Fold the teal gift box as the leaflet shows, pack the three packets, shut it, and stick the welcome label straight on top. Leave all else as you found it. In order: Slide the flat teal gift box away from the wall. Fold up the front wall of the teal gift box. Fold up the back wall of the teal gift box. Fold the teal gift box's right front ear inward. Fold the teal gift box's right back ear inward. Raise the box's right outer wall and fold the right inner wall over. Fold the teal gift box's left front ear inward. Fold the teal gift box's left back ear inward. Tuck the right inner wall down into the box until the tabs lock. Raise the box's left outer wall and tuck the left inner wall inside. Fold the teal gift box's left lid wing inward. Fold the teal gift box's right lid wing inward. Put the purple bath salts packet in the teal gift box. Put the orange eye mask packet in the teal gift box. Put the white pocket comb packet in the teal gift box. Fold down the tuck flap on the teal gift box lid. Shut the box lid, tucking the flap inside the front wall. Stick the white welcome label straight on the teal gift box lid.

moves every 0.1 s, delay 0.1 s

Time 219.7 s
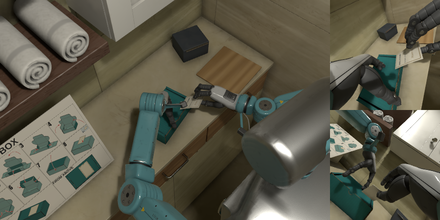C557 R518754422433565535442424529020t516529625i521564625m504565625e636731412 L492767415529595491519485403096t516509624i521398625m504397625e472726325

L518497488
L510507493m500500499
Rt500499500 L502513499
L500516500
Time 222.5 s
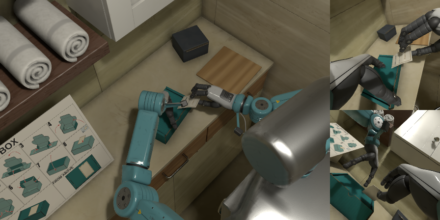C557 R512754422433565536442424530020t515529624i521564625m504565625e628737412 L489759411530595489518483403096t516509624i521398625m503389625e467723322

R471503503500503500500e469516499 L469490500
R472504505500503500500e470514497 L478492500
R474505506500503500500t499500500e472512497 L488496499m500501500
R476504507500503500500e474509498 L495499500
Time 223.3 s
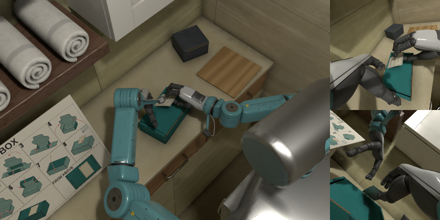C557 R493757425437566542444424535020t515529624i521564625m504565625e609745410 L476755410530595488518482403096t516509624i521398625m504397625e464720322

R500500500
Rt501500500
hold
Rt501500501
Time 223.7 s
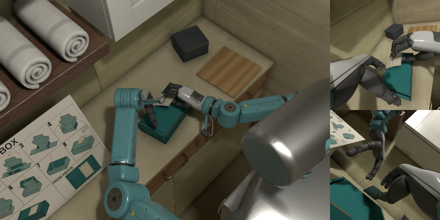C557 R492757426437565542445424535020t515529624i521564625m504565625e609745410 L476755410530595488518482403096t516509624i521398625m504397625e464720322

L500500500
hold
hold
hold
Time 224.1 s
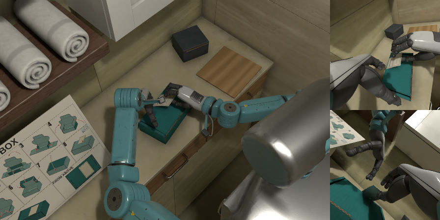C557 R492757426437565542445424535020t515529625i521564625m504565625e609745410 L476755410530595488518482403096t516509624i521398625m504397625e464720322

hold
R504503497500502500500 L504502505497505504500
R508506495499503500500 L508505511494509508500
R509510495498502498500 L512506514493512511500
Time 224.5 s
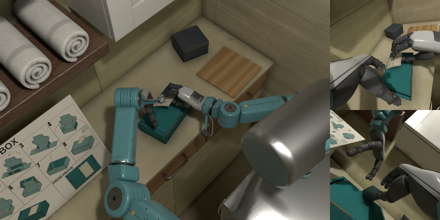C557 R493757425438565543445424535020t515529625i521564625m504565625e609745410 L477755411528595486516481403096t516509624i521398625m504397625e465719323

R507512497497501497500t499500500 L512507513493512511500e518478526
R504514497497500496500 L514510514493512510500e522476527
R503515498497500496500t499500499 L514513514494511510500e526479526
R502513499498500497500 L511513509496507507500e520489517
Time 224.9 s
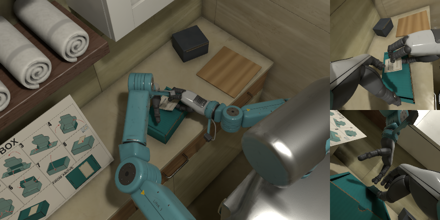C557 R496762424441569541443428539020t515529625i521564625m504565625e611746408 L481759416510596472503472404096t516509624i521398625m504397625e473710335

R501511500499500498500 L505512504e509497506
R500506499 L501511501e503501500
L500509500e501501500
R500500500t501500500 L500507500e499500499
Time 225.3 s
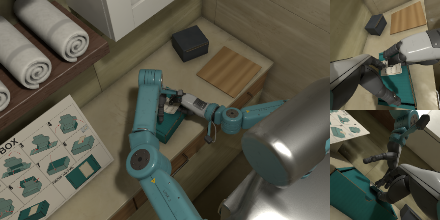C557 R497766423443572540441430540020t514529624i521564625m504565625e611747408 L484764419503595468499468405096t516509624i521398625m504397625e479707340

L500506499e499500499
Rt501500501
hold
hold
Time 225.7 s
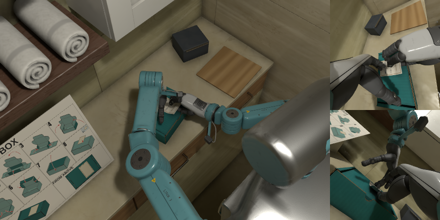C557 R497766423443572540441430540020t515529624i521564625m504565625e611747408 L484765419502595470498470405095t516509624i521398625m504399625e479707339

Lm500498501
Lm500497501
hold
hold
